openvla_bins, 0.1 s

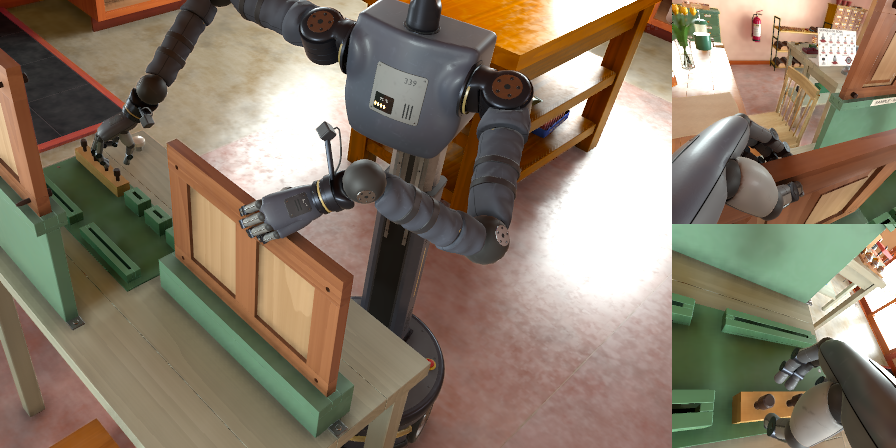R -564 -162 1791, -10 75 65, -96 10 -25, 35, tips 15 22 124, 23 71 125, 6 72 125, -10 40 66, -21 39 60. L -145 -21 1259, -56 16 82, 75 -32 58, 18, tips 17 -31 124, 22 -65 126, 5 -63 125, -13 -62 122, -26 -60 109. Base. Camera 1194, 10 -76 -65

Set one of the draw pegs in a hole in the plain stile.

128 130 130 128 129 129 75 128 128 128 128 128 128 128 128 128 128 128 128 128 128 128 128 128 128 128 128 128 9 128 128 128 128 128 128 128 128 128 128 128 128 128 128 128 128 128 128
